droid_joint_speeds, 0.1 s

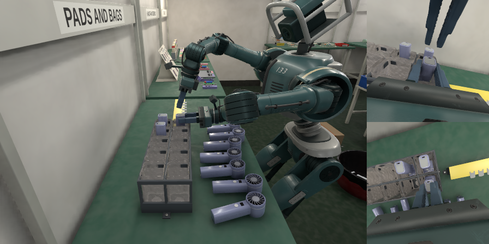R joints 113 -3 -98 69 98 -84 71, 516 85 1020, 30 0 -95, 0 -100 0, 13. L joints 95 25 -122 125 -5 -98 119, 510 84 956, 100 0 -7, 0 -100 0, 31. Torso joints 320. Base. Camera 483 903 1351, 2 -89 -45, -100 -1 -2

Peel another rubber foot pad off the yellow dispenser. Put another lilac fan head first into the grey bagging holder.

[0.00, 0.00, 0.00, 0.00, 0.00, 0.00, 0.00, 0.88, 0.00, 0.00, 0.01, 0.00, 0.01, 0.00, -0.01, 0.62, 0.000, 0.000, 0.000, 0.00]
